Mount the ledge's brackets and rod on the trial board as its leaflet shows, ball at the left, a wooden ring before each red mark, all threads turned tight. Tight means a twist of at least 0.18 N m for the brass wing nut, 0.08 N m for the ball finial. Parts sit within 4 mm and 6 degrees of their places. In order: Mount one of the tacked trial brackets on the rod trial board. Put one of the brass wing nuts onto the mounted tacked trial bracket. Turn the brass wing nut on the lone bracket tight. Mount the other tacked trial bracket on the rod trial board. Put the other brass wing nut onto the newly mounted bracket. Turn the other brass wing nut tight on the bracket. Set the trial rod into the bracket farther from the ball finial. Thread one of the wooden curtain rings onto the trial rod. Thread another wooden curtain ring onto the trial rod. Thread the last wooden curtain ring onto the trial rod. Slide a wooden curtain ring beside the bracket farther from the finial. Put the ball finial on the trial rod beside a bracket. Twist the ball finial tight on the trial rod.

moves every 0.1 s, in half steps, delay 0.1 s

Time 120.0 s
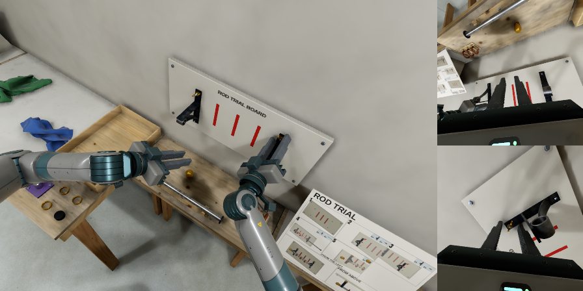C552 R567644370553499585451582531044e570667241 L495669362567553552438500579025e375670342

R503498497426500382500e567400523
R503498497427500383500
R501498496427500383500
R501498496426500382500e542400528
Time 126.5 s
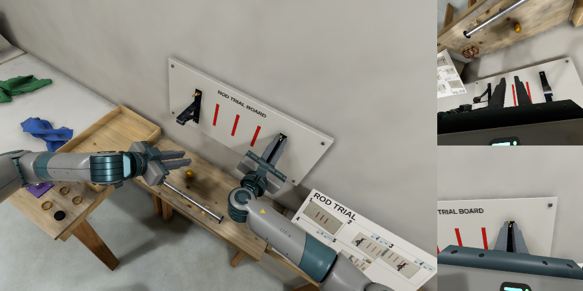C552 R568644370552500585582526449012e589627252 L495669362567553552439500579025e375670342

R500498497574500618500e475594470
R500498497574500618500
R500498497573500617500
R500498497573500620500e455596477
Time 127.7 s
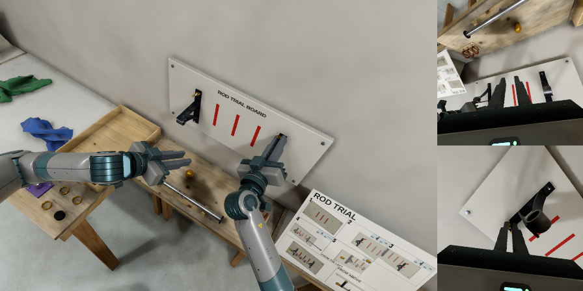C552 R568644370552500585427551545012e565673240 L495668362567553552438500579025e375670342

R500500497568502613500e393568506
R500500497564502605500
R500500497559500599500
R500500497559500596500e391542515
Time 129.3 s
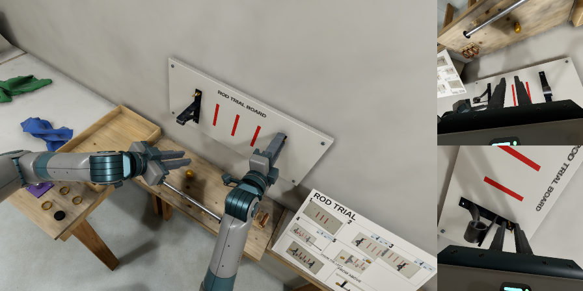C552 R568644371553501585473405518034e515693246 L495669362567553552438500579025e375670342

hold
hold
R499496494
R498496493
R494498485
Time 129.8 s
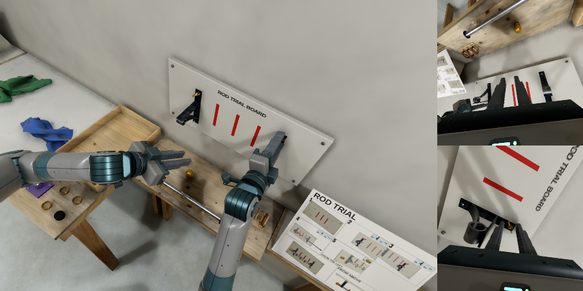C552 R568644371553501585473405517034e514693246 L495669362567553552438500579025e375670342

R487498474
R475498454
R462496436
R450496419500498500500e471526446
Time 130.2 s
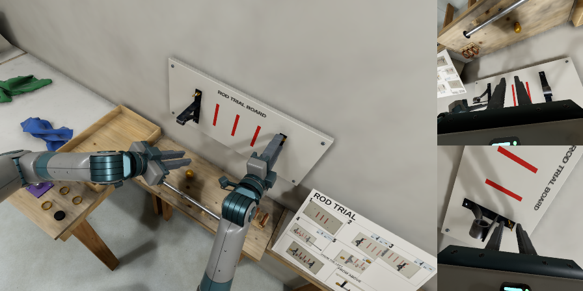C552 R565644366553501585473405517034e513694244 L495669362567553552438500579025e375670342

R442502412497498503500e469528439
R440518421494496511500
R436538439489492520500
R438560463485488529500
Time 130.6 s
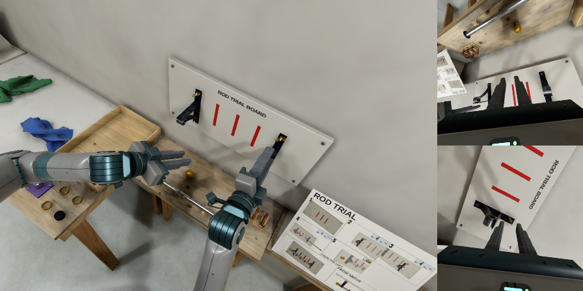C552 R556645354551504586476405519034e508698235 L495669362567553552438500579025e375670342

R438576481481486533500
R435600492474484538500e479504488
R427624492467482545500e497506488
R434596496472486544500e521500499
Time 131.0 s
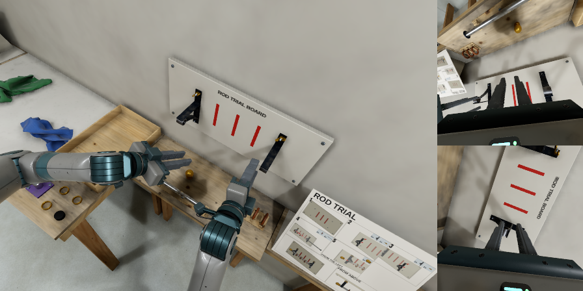C552 R546658350543521588491404527034e502700230 L495669362567553552438500579025e375670342

R440592495472486544500e517498504
R441594494472488542500e501496508
R438594494470488540500e490496512
R437592493470490540500e508496512
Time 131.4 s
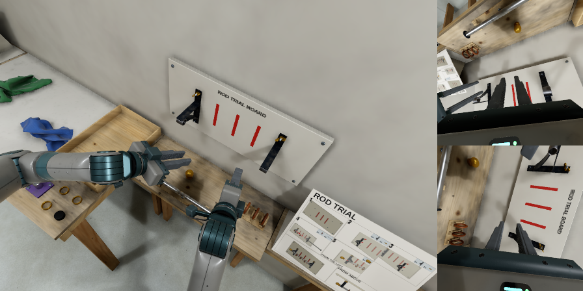C552 R536673350529543586511410541034e503700230 L495669362567553552438500579025e375670342

R435590492470492540500e514496514
R438590491469492539500e507494516
R438590491469494539500e512494517
R438590491467494538500e519492518
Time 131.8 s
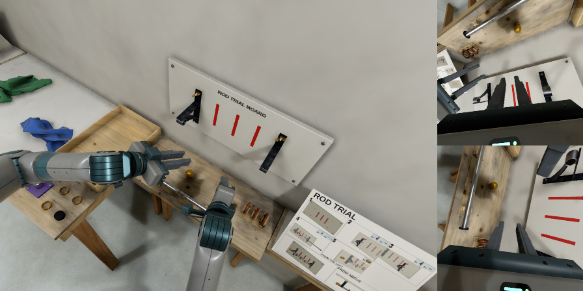C552 R526688350513561578528422556034e504700231 L495669362567553552438500579025e375670342

R436590490467496538500e517492521
R438588488466496537500e525492520
R438588488466496537500e520492523
R439586490465496534500e509490527
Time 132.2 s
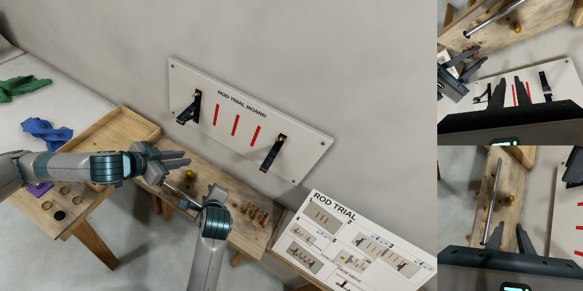C552 R515703349497575566541441570034e506699234 L495669362567553552438500579025e375670342

R442586492467498532500e510490526
R449582500474498526500e518490522
R460574509479500519500e516490518
R474560513
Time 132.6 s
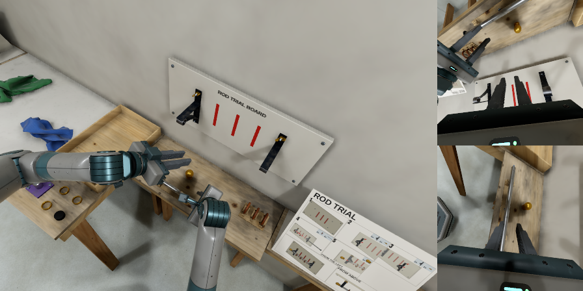C552 R506717349483584552548461579034e508698237 L495669362567553552438500579025e375670342

R484544513
R491524508
hold
hold
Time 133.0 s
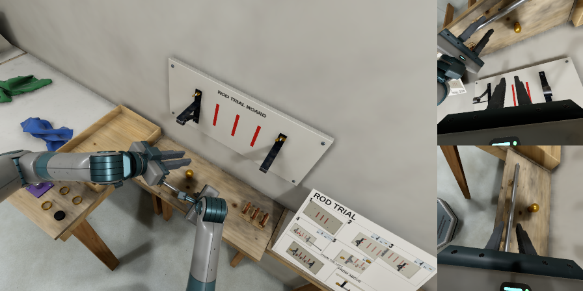C552 R503724351481585548550466580034e508697239 L495669362567553552438500579025e375670342

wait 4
R503498497
hold
hold
R499504502
R496512505
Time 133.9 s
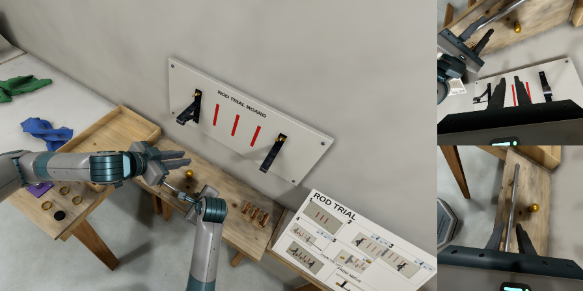C552 R504725351481585549550466580034e508697239 L495669362567553552438500579025e375670342

R493524512
R491534518e514496508
R489538520500498500500e529494508
R492536519e529494508
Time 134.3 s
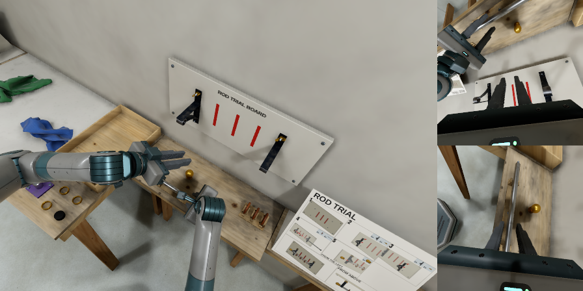C552 R502728353480585548550466580034e508696239 L495669362567553552438500579025e375670342

R494526513
R497518507
hold
R498502499
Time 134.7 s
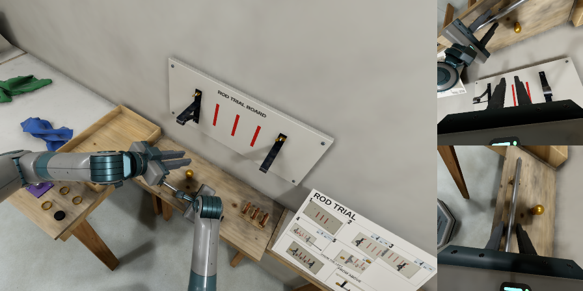C552 R501733356480585548549466580034e511696241 L495669362567553552438500579025e375670342

hold
R503498497502500501475
R501498498
hold
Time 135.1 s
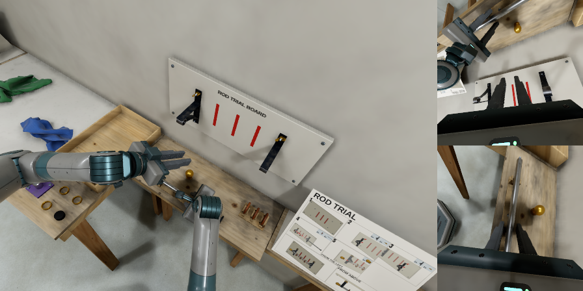C552 R501734356480585548549466580023e511696241 L495669362567553552438500579025e375670342

R500498497
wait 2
R500486497500500500500
R499472494
R500444487
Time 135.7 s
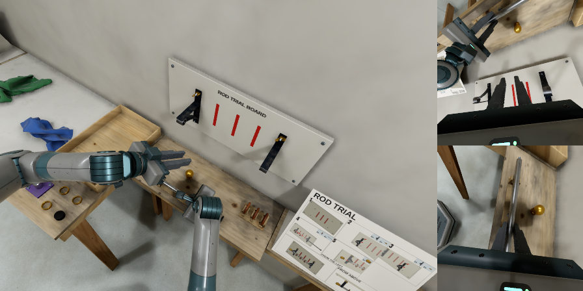C552 R501734356480585548549466580018e511696240 L495669362567553552438500579025e375670342

R505422478
R517404457503500500500
R529398438e529504480
R542396419504500498500e539508470
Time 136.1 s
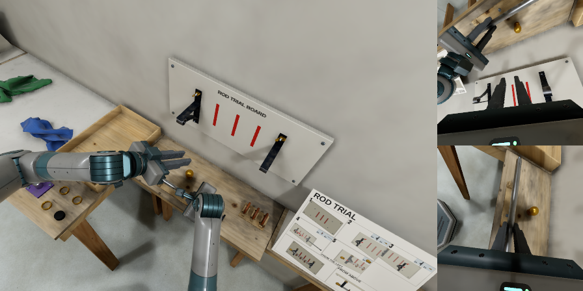C552 R502724353480585548549466580018e511696241 L495669362567553552438500579025e375670342

R551398408e546508465
R559400404504500498500e549506465
R566402404504500498500
R574402408504500498500e564496474
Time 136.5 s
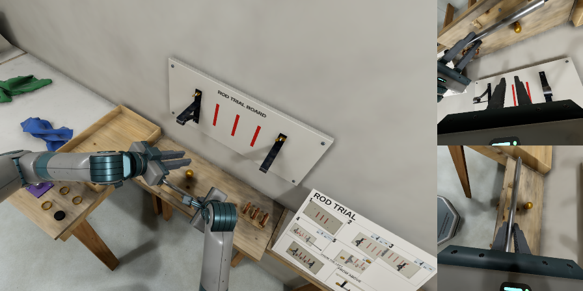C552 R509707340481584550549463579018e518697235 L495669362567553552439500579025e375670342

R580404410504500498500e601484470
R586406415504500498500e644466464
R593408419504500498500e677448452
R601412425504500498500e693428442
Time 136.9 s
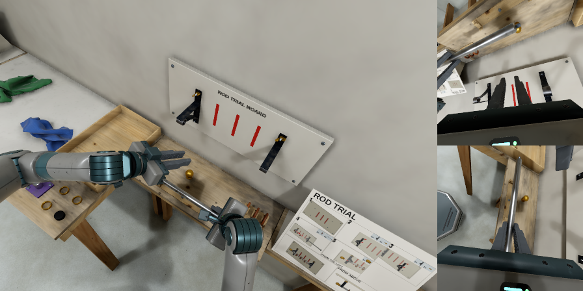C552 R521692326483583553548461578018e532695230 L495669362567553552439500579025e375670342

R609414431504500498500e694410430
R614418438504500498500e686396421
R621422445504500498500e652402422
R626428455504500498500e614418428
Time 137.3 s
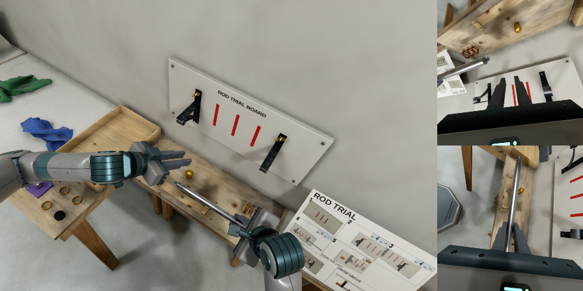C552 R538679315484582554548458577018e562683219 L495669362567553552439500579025e375670342

R633434465505500497500e584432439
R638440475505500497500
R640448482505500497500
R643454491505502497500
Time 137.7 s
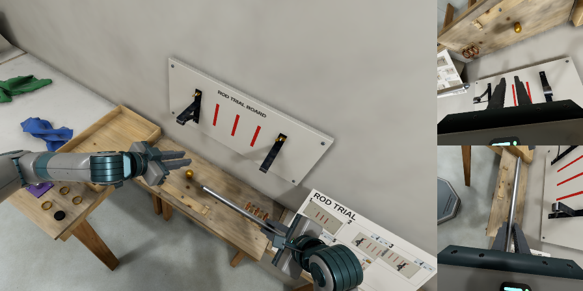C552 R559669309484581556546456577018e579670209 L495669362567553552439500579025e375670342

R644460500505502497500
R645466508505502497500
R645472514507502495500
R639480522
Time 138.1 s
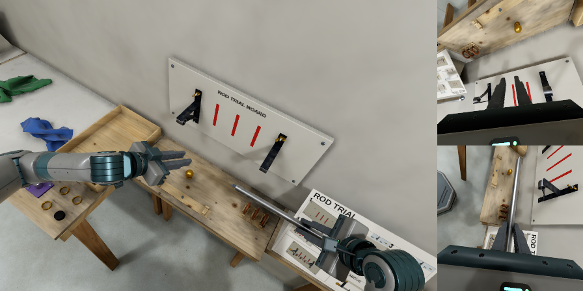C552 R582663308485580558546454576018e586662204 L495669362567553552438500579025e375670342

R630486530505502497500
R605492538
R577496544504502498500
R546500542
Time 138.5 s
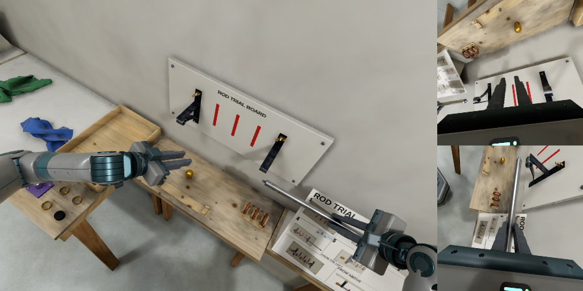C552 R604661313486579560545452575018e590656207 L495669362567553552438500579025e375670342

R524500534
R507500521
hold
hold
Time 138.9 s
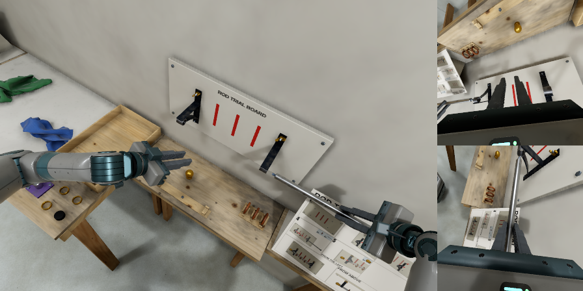C552 R611661319487579560545451574018e591654212 L495669362567553552438500579025e375670342

hold
hold
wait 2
R494496501
hold
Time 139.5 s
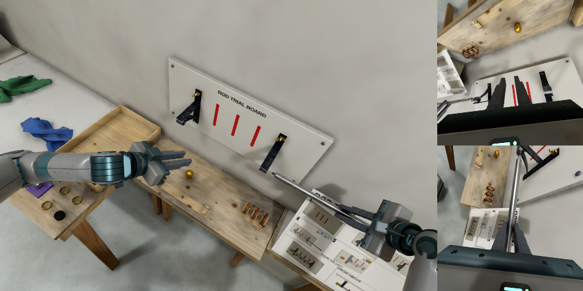C552 R610661319488579560545450574018e591654212 L495669362567553552438500579025e375670342

hold
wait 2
R494494498
R493494499
R489494501
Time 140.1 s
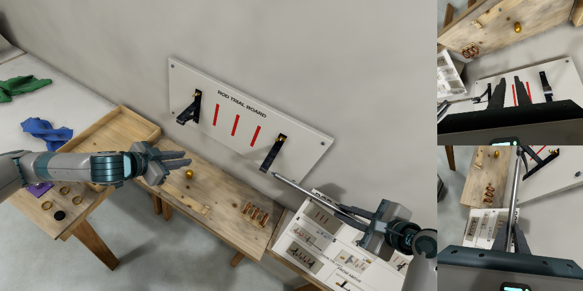C552 R610661320488579560545450574018e591654213 L495669362567553552438500579025e375670342

R483496505
R478496508
R473496512
R472494513
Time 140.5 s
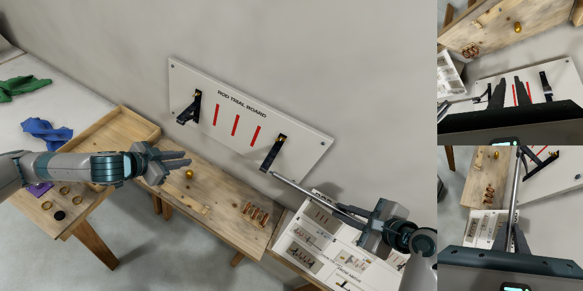C552 R608661321488579560545450574018e590655213 L495669362567553552438500579025e375670342

R470494515
R470496515
R468496515
R461498520
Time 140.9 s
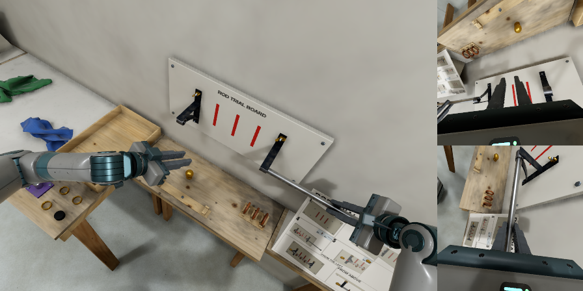C552 R604661323487579561545450574018e589655215 L495669362567553552438500579025e375670342

R450496527
R434496537
R420496546
R408498554
